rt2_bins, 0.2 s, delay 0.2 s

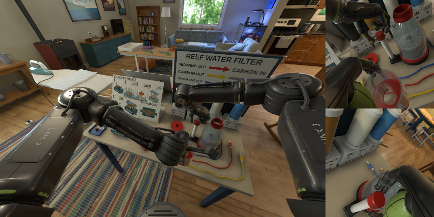R 498 -198 173, 0 0 -100, 7 -100 0, 41, tips 15 19 124, 23 75 125, 6 75 125, -10 40 63, -22 40 57. L 328 -101 178, -3 -16 -99, -97 24 -1, 84, tips 15 1 124, 24 -98 126, 6 -98 125, -10 -43 56, -22 -42 51. Base. Head 0 42. Camera 97 -12 627, 75 0 -67, 0 -100 -1

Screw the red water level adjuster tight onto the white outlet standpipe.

0 127 128 129 128 128 203 148 128 128 128 128 128 128 128 128 128 128 128 128 128 128 128 128 128 128 128 128 128 72 128 128 128 128 128 128 128 128 128 128 128 128 128 128 128 128 128 128 128 128
